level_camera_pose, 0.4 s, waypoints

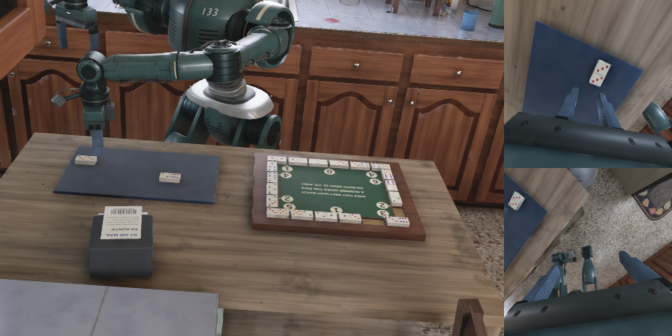R -437 584 1609, 0 100 0, -83 0 56, 110. L -333 734 1339, 1 100 0, -15 0 99, 35. Base. Camera 1647, 3 50 87, 100 -7 0
R391646652500600500417500556110 L417684585501600500485500599035 B500500500

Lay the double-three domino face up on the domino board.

L408687587501600499501501600035
